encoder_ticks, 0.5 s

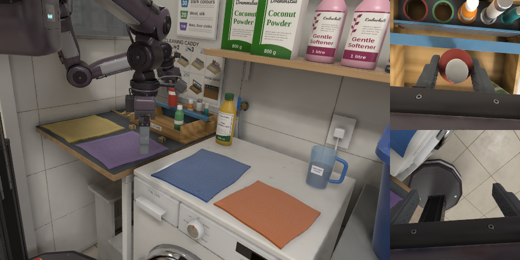R joints 95 56 -111 120 -74 -6 153, 384 -223 1044, 0 0 -100, 0 -100 0, 110. L joints 9 12 13 100 1 -91 25, 535 409 1032, 30 23 -93, 63 -77 1, 44. Torso joints 901. Base. Camera 367 -879 1321, 21 91 -35, 98 -19 8
3126,2690,787,3418,1206,1978,3785,110,2148,2180,2195,3190,2064,1010,2333,44,901,0,0,2048

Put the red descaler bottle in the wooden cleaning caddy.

3126,2690,787,3419,1206,1978,3786,110,2235,2196,2329,3063,2016,1051,2228,42,901,0,0,2048
